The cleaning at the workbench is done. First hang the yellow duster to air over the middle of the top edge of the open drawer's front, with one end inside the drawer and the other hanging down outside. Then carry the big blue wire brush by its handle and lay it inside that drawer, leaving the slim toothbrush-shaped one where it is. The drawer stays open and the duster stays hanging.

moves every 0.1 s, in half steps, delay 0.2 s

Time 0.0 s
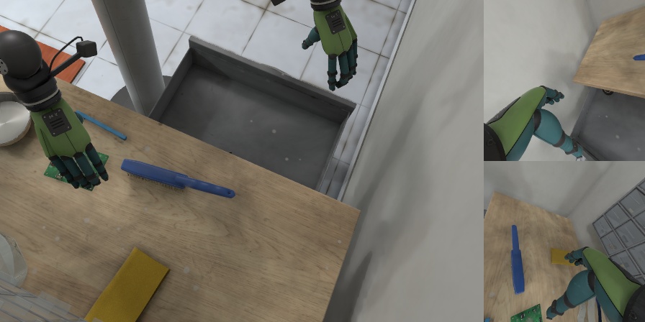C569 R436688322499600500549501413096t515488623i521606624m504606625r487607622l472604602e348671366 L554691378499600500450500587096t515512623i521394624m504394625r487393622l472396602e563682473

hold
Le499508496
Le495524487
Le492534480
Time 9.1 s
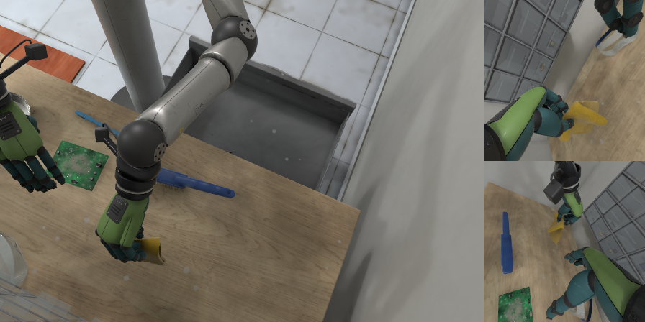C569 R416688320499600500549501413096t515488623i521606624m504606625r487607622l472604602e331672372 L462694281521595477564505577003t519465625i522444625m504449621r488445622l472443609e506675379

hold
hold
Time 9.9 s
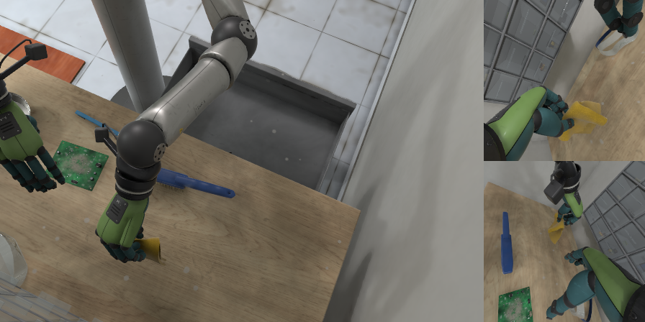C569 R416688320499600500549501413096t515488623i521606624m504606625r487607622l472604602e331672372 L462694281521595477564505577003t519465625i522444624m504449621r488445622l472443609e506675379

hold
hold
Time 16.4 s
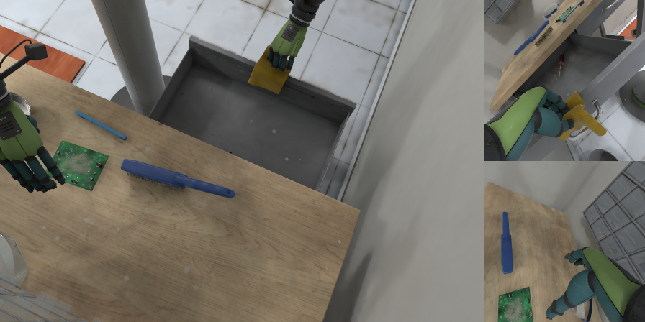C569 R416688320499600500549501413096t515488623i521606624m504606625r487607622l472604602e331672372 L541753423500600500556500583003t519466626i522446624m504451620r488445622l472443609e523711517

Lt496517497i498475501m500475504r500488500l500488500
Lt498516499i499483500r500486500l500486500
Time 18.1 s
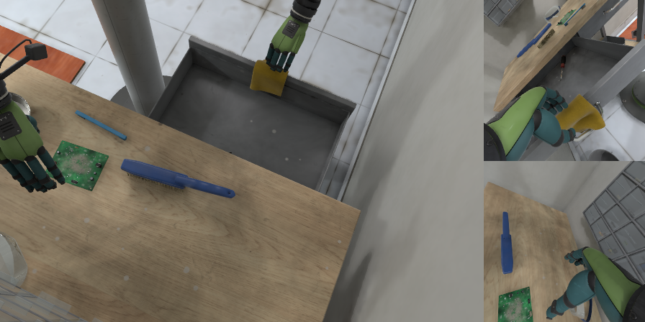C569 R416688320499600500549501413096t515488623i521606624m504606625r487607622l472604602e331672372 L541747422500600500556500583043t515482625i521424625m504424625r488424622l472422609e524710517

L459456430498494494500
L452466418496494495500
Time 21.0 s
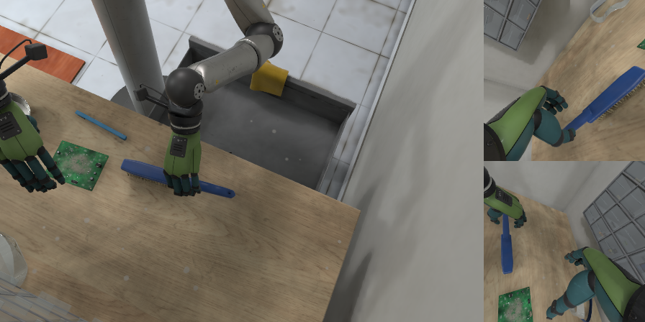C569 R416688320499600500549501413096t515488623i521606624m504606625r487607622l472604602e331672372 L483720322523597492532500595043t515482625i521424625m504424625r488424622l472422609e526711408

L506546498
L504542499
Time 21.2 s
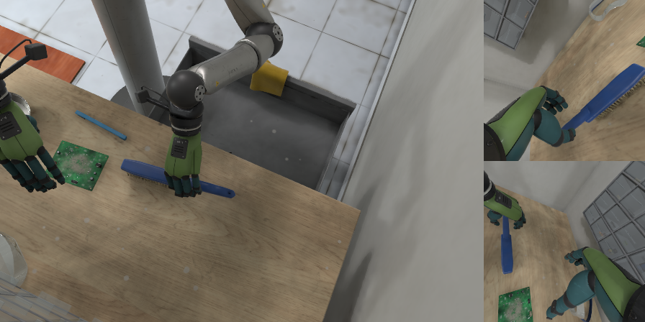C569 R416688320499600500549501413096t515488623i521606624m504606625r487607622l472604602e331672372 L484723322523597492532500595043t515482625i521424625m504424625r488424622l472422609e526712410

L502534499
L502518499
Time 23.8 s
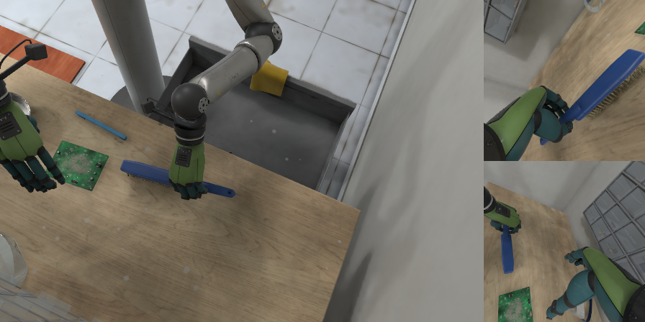C569 R416688320499600500549501413096t515488623i521606624m504606625r487607622l472604602e331672372 L485732321523597492532500595016t515469624i522438625m504438625r487438621l473441610e526716413

L500484500
L500466500
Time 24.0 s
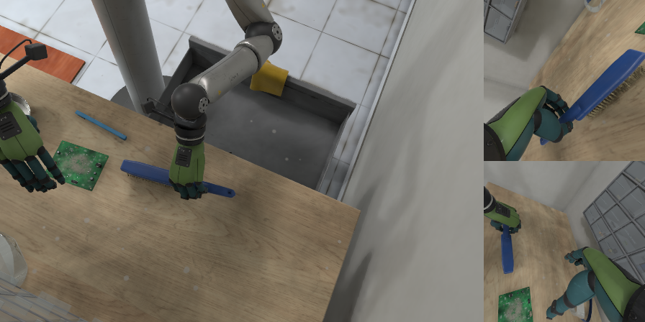C569 R416688320499600500549501413096t515488623i521606624m504606625r487607622l472604602e331672372 L485732321523597492532500595016t515469624i522438626m505438625r487438621l473442610e526716413

L500448500500500500500
L501438502
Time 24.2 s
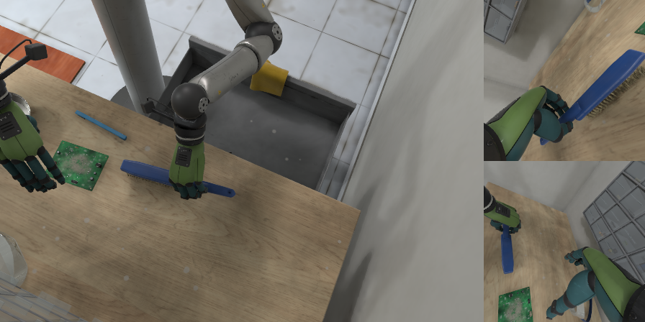C569 R416688320499600500549501413096t515488623i521606624m504606625r487607622l472604602e331672372 L485731321523597492532500595016t516469624i522438626m505438625r487439621l473442609e526715413

L506430509
L512430514t502465483i498523490r501502500
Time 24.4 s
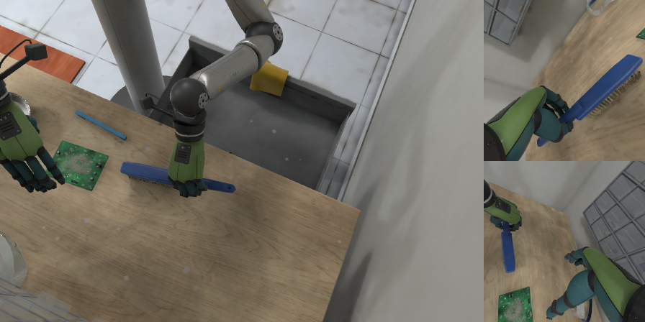C569 R416688320499600500549501413096t515488623i521606624m504606625r487607622l472604602e331672372 L485726321523597492532500595016t516469624i522438626m505439625r487439621l473442609e526713411

L520442524500502500500
L525456529
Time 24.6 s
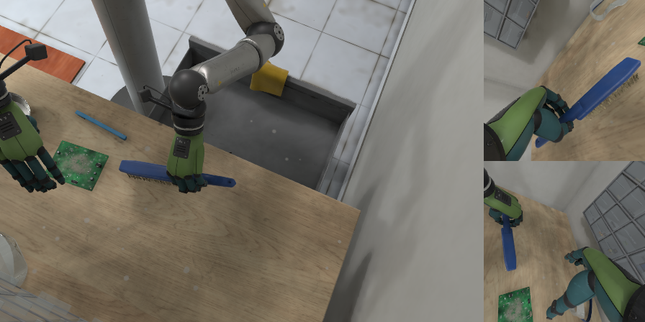C569 R416688320499600500549501413096t515488623i521606624m504606625r487607622l472604602e331672372 L485719322523597492532500595015t517469624i522437626m505439625r487440621l473442609e527711409

L524468527503502501500
L515478522
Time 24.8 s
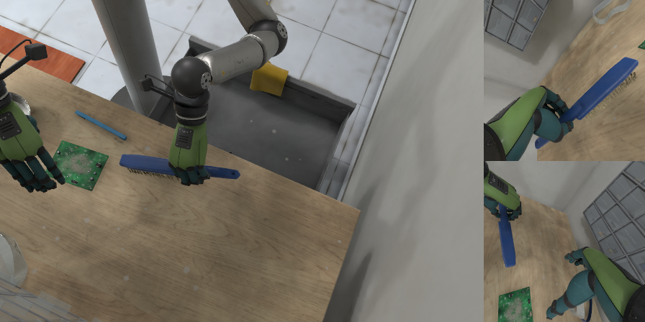C569 R416688320499600500549501413096t515488623i521606624m504606625r487607622l472604602e331672372 L487712325523597492532500595015t517468624i519437626m505439625r488440621l473442609e529709409

L509488511501502502500
hold
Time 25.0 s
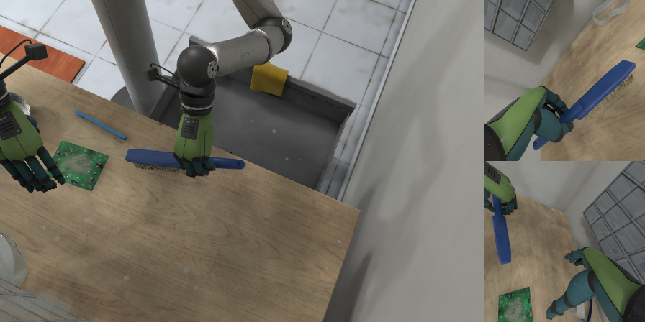C569 R416688320499600500549501413096t515488623i521606624m504606625r487607622l472604602e331672372 L490709328523597492533500594015t517468624i519437626m505439625r488440621l473442609e531707410

Lt501465484i501524490m500511495r500502499
hold
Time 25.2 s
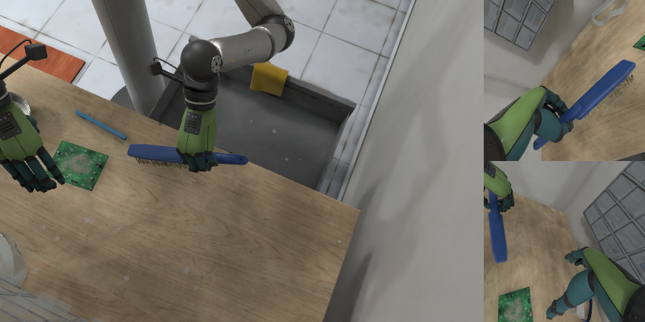C569 R416688320499600500549501413096t515488623i521606624m504606625r487607622l472604602e331672372 L491707329523597492534500594015t517468624i519437626m505439625r488440621l473442609e533707410

L501498504
L511498517501502502500
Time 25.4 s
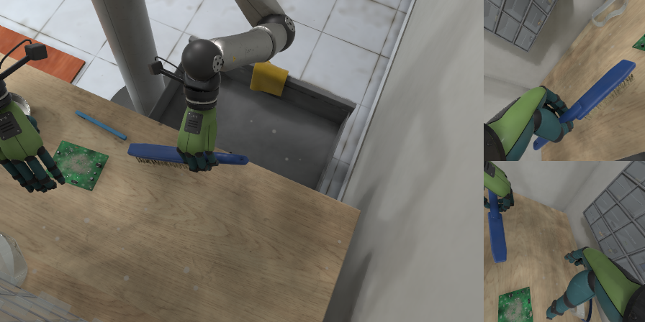C569 R416688320499600500549501413096t515488623i521606624m504606625r487607622l472604602e331672372 L491707329523597492534500594015t516468624i519437626m505439625r488440621l473442609e533707411

L523500532501504502500
L538500547500508500500
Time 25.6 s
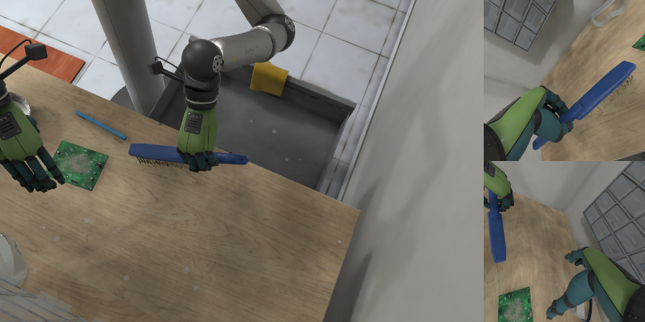C569 R416688320499600500549501413096t515488623i521606624m504606625r487607622l472604602e331672372 L491707329523597492534500594015t516469624i519437626m504439624r488441621l473442609e533707411

L548500560500510500500
L557500572501510502500
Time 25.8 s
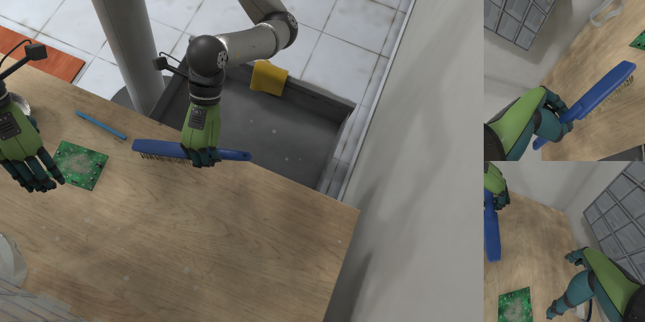C569 R416688320499600500549501413096t515488623i521606624m504606625r487607622l472604602e331672372 L493707333522597492536500593015t516469624i519437626m504439624r488440621l473442609e535707414

L562502579501512502500
L563508582503514501500t500465484r500501500
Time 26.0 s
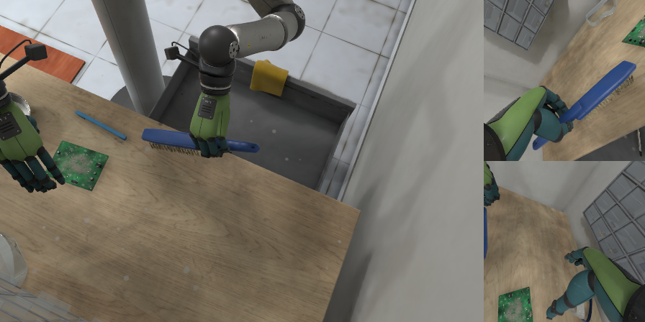C569 R416688320500600500549501413096t515488623i521606624m504606625r487607622l472604602e331672372 L499707339523597490539500592015t516469624i519437626m504439624r488440621l473442609e541707421

L563518580503512501500
L561528577501508502500e542476625
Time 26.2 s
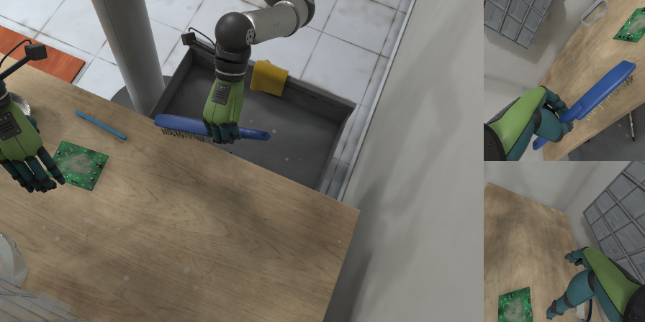C569 R416688320500600500549501413096t515488623i521606624m504606625r487607622l472604602e331672372 L505708347522597489543501590015t516469624i519437626m504439624r488440621l473442609e548705432

L558538574501506502500e509508619
L554548571e486530611
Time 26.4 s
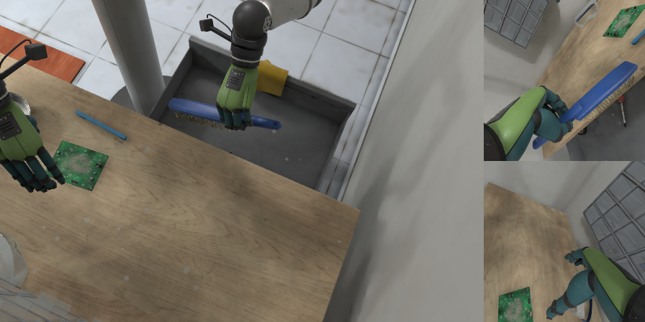C569 R416688320500600500549501413096t515488623i521606624m504606625r487607622l472604602e331672372 L512709356521597488547500588015t515469624i519438626m504439624r488440621l473442609e554702445

L554556569502502499500e472536608
L550564564502502499500
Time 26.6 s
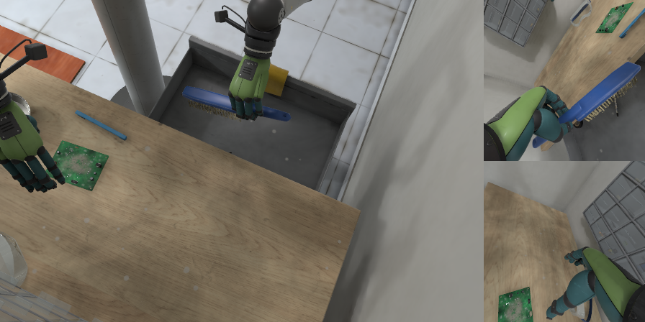C569 R416688320500600500549501413096t515488623i521606624m504606625r487607622l472604602e331672372 L518713364521597487550501587015t515469624i519438626m504439624r488440621l473442609e556702458

L542572556502504499500
L532582543
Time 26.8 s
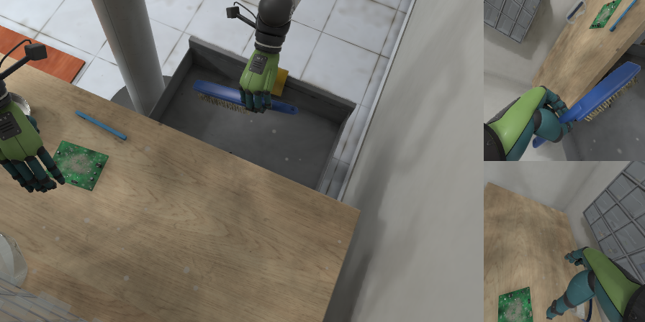C569 R416688320500600500549501413096t515488623i521606624m504606625r487607622l472604602e331672372 L523719372521597487551501586015t515469624i519438626m504439624r488440621l473442609e553707470

L522590528
L512594514
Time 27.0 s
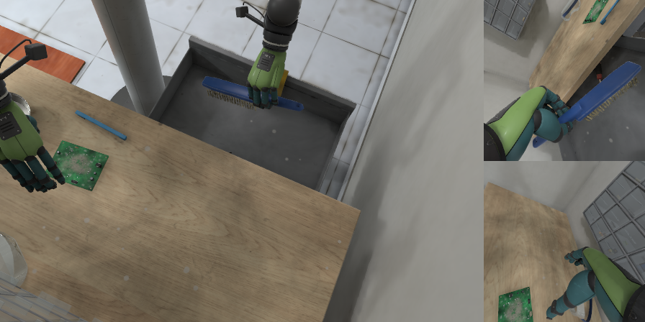C569 R416688320500600500549501413096t515488623i521606624m504606625r487607622l472604602e331672372 L528727378520597487552501585015t515469624i519438626m504439624r488440621l473442609e548710481

L502588506
L498574501
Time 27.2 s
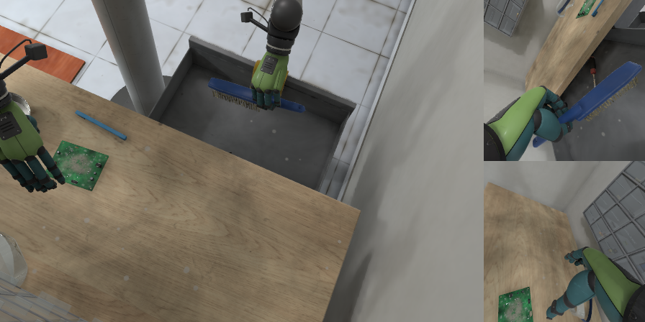C569 R416688320500600500549501413096t515488623i521606624m504606625r487607622l472604602e331672372 L531737381521597487552501585015t514469624i519438626m504439624r488439621l473442610e543713487

L498562501
L498552501e480518504
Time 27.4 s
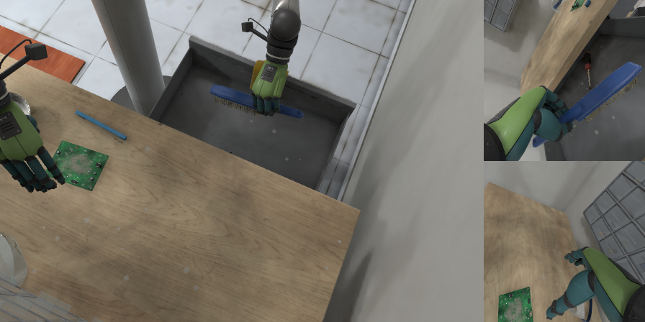C569 R416688320499600500549501413096t515488623i521606624m504606625r487607622l472604602e331672372 L531747382521597487552500585015t514469624i519438626m504439624r488439621l473442610e540716490

L498550501501500502500
L499548498i501524489m500510496
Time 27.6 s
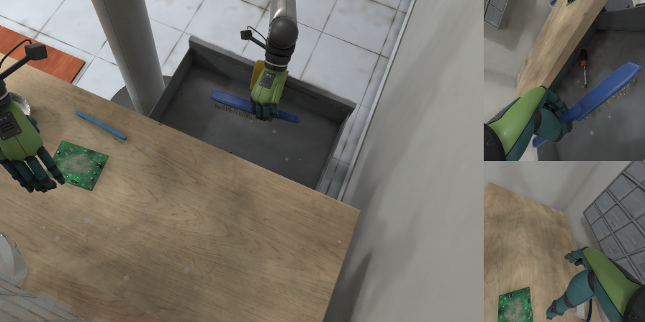C569 R416688320499600500549501413096t515488623i521606624m504606625r487607622l472604602e331672372 L531754382521597487552500585015t514469624i519438626m504439624r488439621l473442610e538717491

L500548500
L500542500
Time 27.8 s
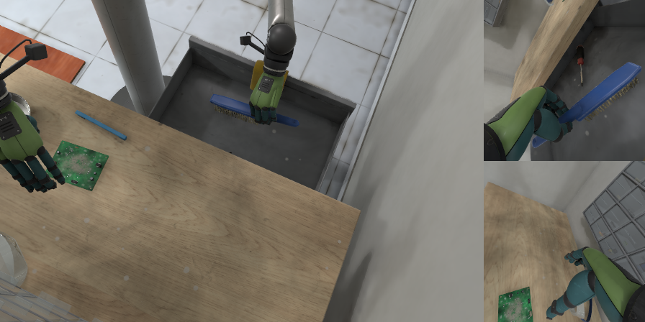C569 R416688320499600500549501413096t515488623i521606624m504606625r487607622l472604602e331672372 L531760382521597487552500585015t514469624i519438626m504439624r488439621l473442610e536719491

L498536501
L500522500
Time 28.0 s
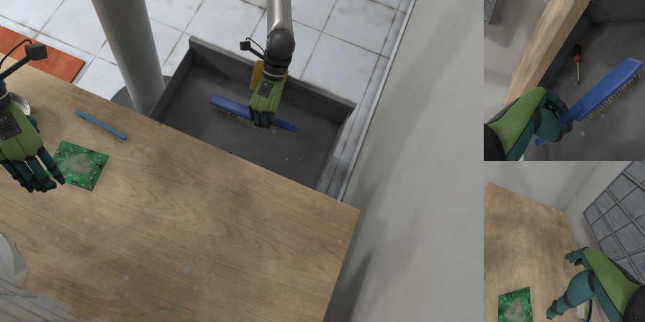C569 R416688320499600500549501413096t515488623i521606624m504606625r487607622l472604602e331672372 L531765382520597487552500585015t514469624i519438625m504439625r488439621l473442610e534721491

hold
hold
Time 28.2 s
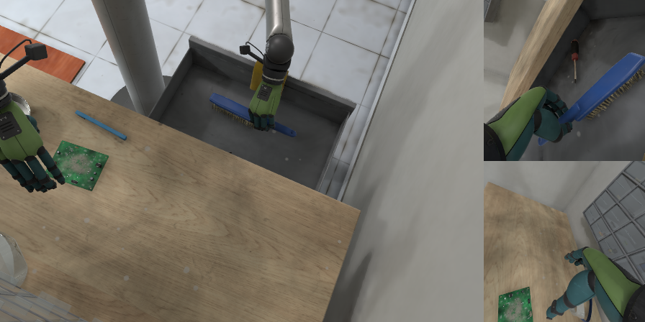C569 R416688320499600500549501413096t515488623i521606624m504606625r487607622l472604602e331672372 L531769382520597487552500585016t513469624i519439625m503439625r488439622l473442610e533721491

Lt502473490i501518493m501508497r500503499
Lt500490497i501506498m500503499r500501500
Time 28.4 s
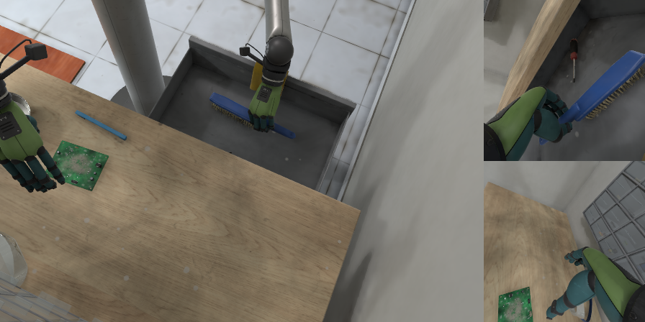C569 R416688320499600500549501413096t515488623i521606624m504606625r487607622l472604602e331672372 L531770382520597487552500585016t513469624i519439625m503439625r488439622l473442610e533722491

Lt500501500i499500500m500499500r500499500l500499500
L500502500t500501500i499499500m500499500r500498500l500498500
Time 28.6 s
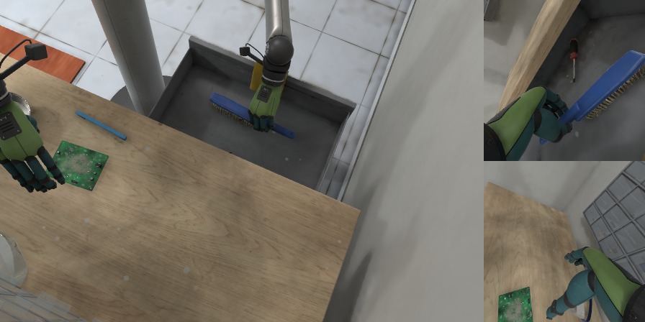C569 R416688320499600500549501413096t515488623i521606624m504606625r487607622l472604602e331672372 L531770382520597487552500585016t513470624i520439625m504438625r488439622l473442610e533722491

Lt500501500i499498500m500498500r500498500l500497500
Lt500501500i500498500m500497500r500497500l500497500
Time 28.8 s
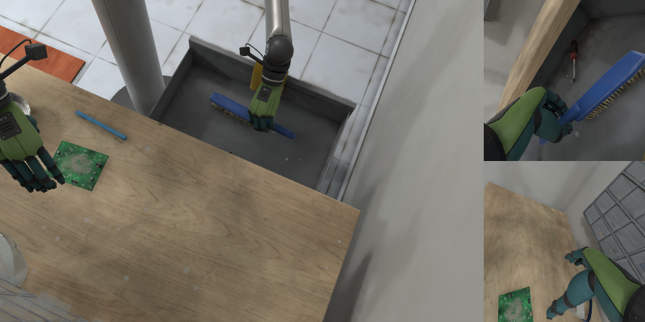C569 R416688320499600500549501413096t515488623i521606624m504606625r487607622l472604602e331672372 L531770382520597487552500585019t513472624i519437625m504437625r488438622l473442610e533722491

Lt500505500i500494500m500494500r500494500l500493500
Lt501511500i501489500m500490500r500490500l500485500
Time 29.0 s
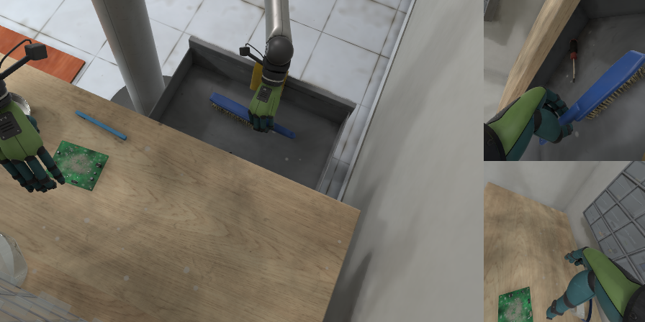C569 R416688320499600500549501413096t515488623i521606624m504606625r487607622l472604602e331672372 L531770382520597487552500585021t513472624i519436625m504436625r488436622l473440610e533722491

Li501489500m500490500r500489500
Lt501506500i501493500l500489500
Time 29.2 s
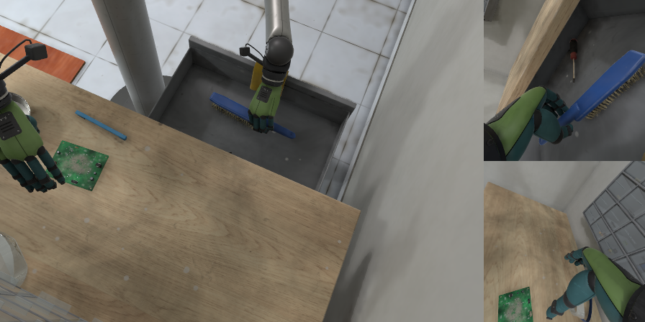C569 R416688320499600500549501413096t515488623i521606624m504606625r487607622l472604602e331672372 L531771382520597487552500585027t513475624i519433625m504433625r488433622l473436610e533722491

Lt501502500l500494499
hold
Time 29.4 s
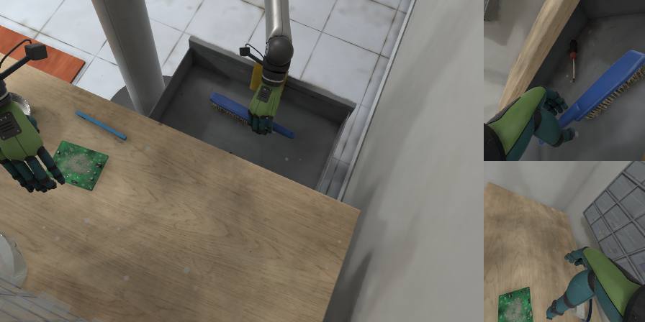C569 R416688320499600500549501413096t515488623i521606624m504606625r487607622l472604602e331672372 L531771382520597487552500585041t514482624i520425625m504426625r488425622l473426610e533722491

Li501500500
hold
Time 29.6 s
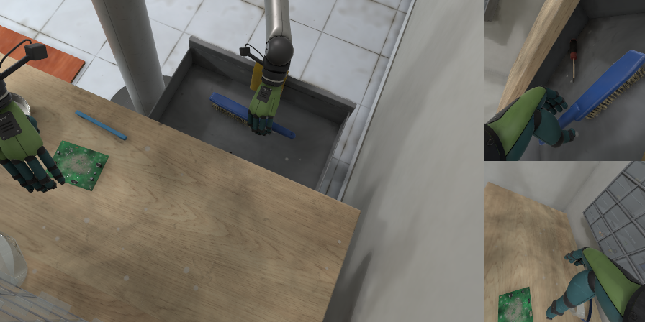C569 R416688320499600500549501413096t515488623i521606624m504606625r487607622l472604602e331672372 L531771382520597487552500585044t514483624i520424625m504424625r488423622l473422609e533722491

hold
L500482500
L500462500
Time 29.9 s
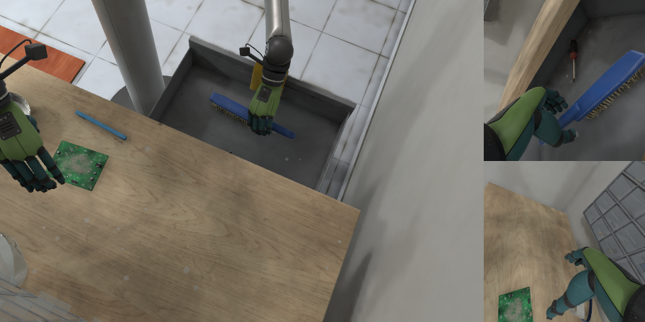C569 R416688320499600500549501413096t515488623i521606624m504606625r487607622l472604602e331672372 L531771382520597487552500585044t515483624i521424625m504424625r488423622l473421609e533722491

L500450500
L500442500e512490497
